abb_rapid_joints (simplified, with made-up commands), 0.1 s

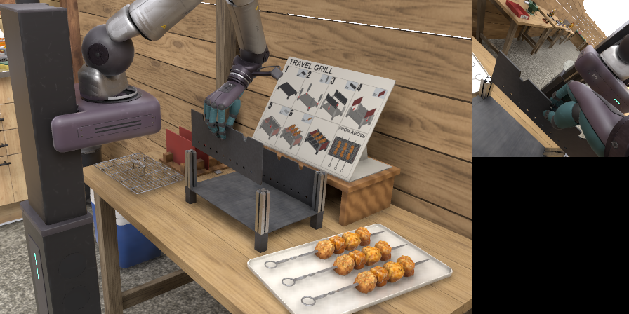R joints 48 54 52 112 -41 86 -162, 323 -88 264, -10 0 -99, -97 -21 10, 0, tips 16 39 124, 22 52 126, 4 49 125, -12 46 121, -27 49 109. Torso joints 855. Base. Camera -404 -1077 686, 57 73 -37, 79 -61 2
MoveAbsJ [48.1,53.6,51.9,111.6,-41.4,86.4,-162.0], v10, fine, tool0;
g_MoveTo 0.0;
Set_thumb [16.3,39.5,123.6];
Set_index [21.5,52.2,125.6];
Set_middle [3.5,48.8,124.9];
Set_ring [-12.2,46.2,121.2];
Set_little [-27.4,48.7,109.1];
Set_torso [855.5];
Set_base [0.0,0.0,0.0];

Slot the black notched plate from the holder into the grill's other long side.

MoveAbsJ [47.9,54.6,51.3,111.1,-41.7,86.5,-162.4], v40, fine, tool0;
g_MoveTo 0.2;
Set_thumb [10.6,73.6,104.5];
Set_index [18.6,28.7,112.9];
Set_middle [5.3,38.2,119.1];
Set_ring [-11.9,42.8,119.5];
Set_little [-27.0,49.3,109.1];
Set_base [0.1,0.1,0.0];
